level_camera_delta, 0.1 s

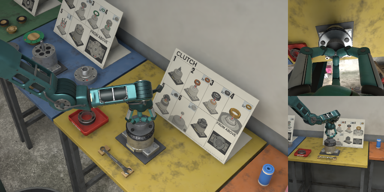R -13 1205 1026, 0 100 -1, 12 -1 -99, 8, tips 0 -14 136, 10 6 136, -11 6 136. Camera 2177, 0 72 69, 100 0 0

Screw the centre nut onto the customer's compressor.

R500500500501556499492t500508495i491495493m509494492
